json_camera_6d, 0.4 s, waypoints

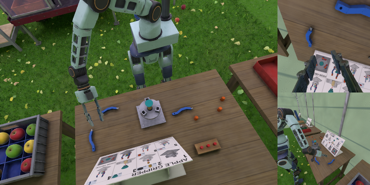R -235 151 831, 26 93 26, 76 -36 54, 47. Base. Camera 1725, -12 -49 -86
{"arm": {"position": [-0.235, 0.151, 0.831], "rotation": [-0.592, -0.056, 0.804, 0.763, -0.362, 0.536], "gripper": 0.047}, "base": [0.000, 0.000, 0.000]}

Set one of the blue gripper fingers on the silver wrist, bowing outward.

{"arm": {"position": [-0.295, 0.177, 0.847], "rotation": [-0.183, -0.070, 0.981, 0.941, -0.303, 0.154], "gripper": 0.043}, "base": [0.000, 0.000, 0.000]}
